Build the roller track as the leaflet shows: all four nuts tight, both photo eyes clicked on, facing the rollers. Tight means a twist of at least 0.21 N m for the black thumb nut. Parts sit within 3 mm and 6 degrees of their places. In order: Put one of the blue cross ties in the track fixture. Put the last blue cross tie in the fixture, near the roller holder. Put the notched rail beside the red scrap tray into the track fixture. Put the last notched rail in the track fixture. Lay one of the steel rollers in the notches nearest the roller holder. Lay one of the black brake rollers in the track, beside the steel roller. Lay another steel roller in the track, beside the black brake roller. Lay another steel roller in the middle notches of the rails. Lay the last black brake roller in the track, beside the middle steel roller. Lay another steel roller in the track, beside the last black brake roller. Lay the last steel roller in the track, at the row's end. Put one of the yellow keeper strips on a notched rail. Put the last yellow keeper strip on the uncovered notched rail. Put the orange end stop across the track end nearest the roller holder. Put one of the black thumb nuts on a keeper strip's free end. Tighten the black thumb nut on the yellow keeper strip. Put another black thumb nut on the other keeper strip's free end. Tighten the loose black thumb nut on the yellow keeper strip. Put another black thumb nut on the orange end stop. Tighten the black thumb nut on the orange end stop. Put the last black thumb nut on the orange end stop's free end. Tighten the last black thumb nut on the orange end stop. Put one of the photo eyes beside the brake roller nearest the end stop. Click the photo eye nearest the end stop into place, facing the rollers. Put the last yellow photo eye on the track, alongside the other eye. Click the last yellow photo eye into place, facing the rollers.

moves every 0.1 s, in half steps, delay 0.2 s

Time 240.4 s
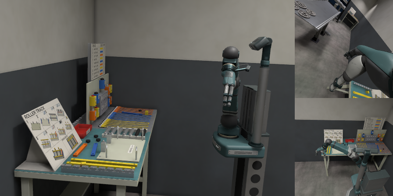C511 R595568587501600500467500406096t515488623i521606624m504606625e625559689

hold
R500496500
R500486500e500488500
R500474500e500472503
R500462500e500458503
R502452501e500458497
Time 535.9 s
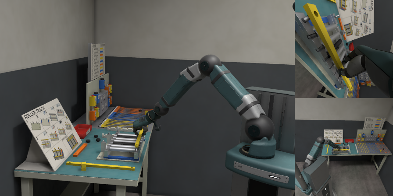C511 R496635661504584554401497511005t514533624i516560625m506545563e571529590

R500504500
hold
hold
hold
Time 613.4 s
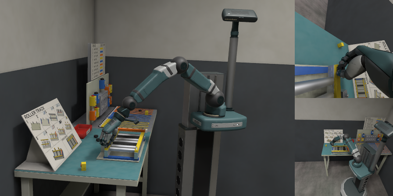C511 R454637626481597517431499427020t515528624i523561626m507563625e546537674

R499504504488522490500t500496500i500504500m500504500
R498502503484526488500t500493500i500511499m500507499
R496500505484528488500t500496500i500511499m500507499
R496500505484526488500t500499500i500506500m500504500
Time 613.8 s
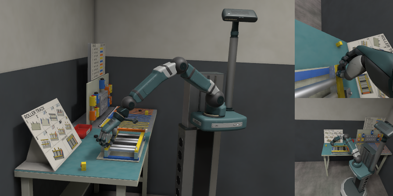C511 R454638626489599512423499436026t515524625i524564626m507567626e546537675

R498502506486526489500i500501500m500501500
R498500503489520491500i500498500m500499500
R503498500492512494500
R525498482497502498500
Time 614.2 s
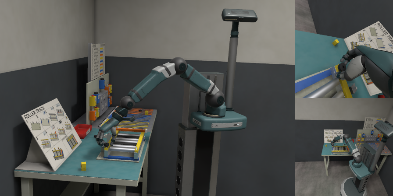C511 R454638626498600502412500452036t515522625i524572626m507572625e545538675

R545500469498494499500
R527500496500498500500
R493500538500506500500
R468500566500512500500
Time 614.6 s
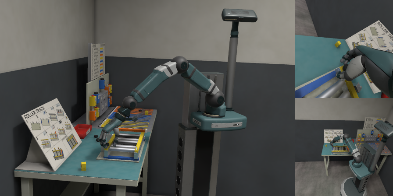C511 R459638623501600500412501453035t515522625i524571625m507572625e546536675

R464502571500512500500m498493499
R456502536m498492498
R450500488i499492499m499498500
R471500453500496500500i500498500
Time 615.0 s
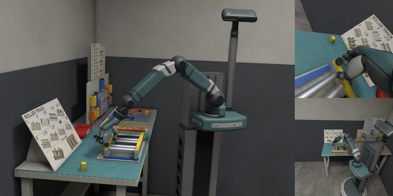C511 R454638633500600500409500459036t515522625i524575626m507571625e545536678

R503500446500492500500m501501500
R523496449500490500500
R531498448499490502500t507504500
R545500469499492502500t509509500
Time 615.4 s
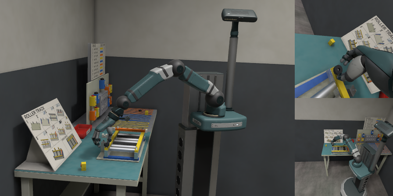C511 R450638626501600500410501456039t508517624i524571626m506571625e542541676

R557500502t506509499
R534498537500504500500t501502500
R495500557500510500500t499499500
R468502566501512498500
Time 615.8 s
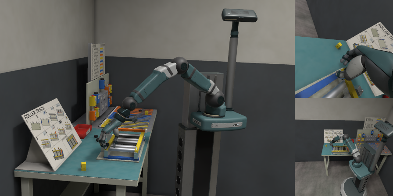C511 R459638622500600500412500452032t517524624i524571626m507571625e546537674

R463504568501512498500m498493499
R457502535m498492499
R450502488i498493499m499498500
R471502456500496500500
